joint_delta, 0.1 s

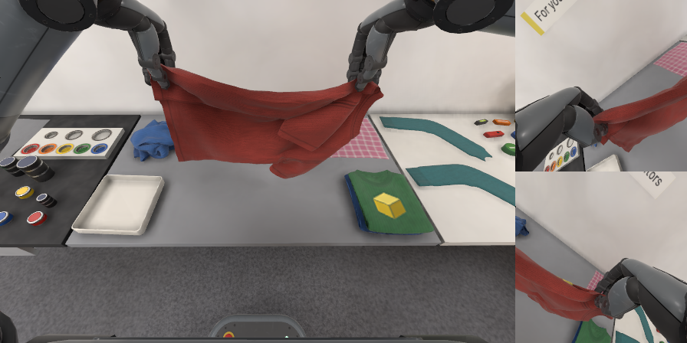R joints -60 126 92 126 93 -77 64, 490 -182 1153, 0 0 -100, 100 -1 0, 0, tips 16 42 122, 25 59 126, 6 58 126, -13 52 121. L joints 60 61 -17 132 71 -114 64, 489 168 1155, 0 0 -100, -100 0 0, 0, tips 18 -43 121, 25 -59 124, 6 -58 124, -13 -53 121. Torso joints 583. Base. Head 0 50. Camera 128 1 1334, 64 0 -77, 0 -100 0

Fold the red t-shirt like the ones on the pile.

R555462444512518509473500t505529485i498476489m500486493r500499499 L543519454508527520542500t504474486i498519492m500510495r500500500 B500500500
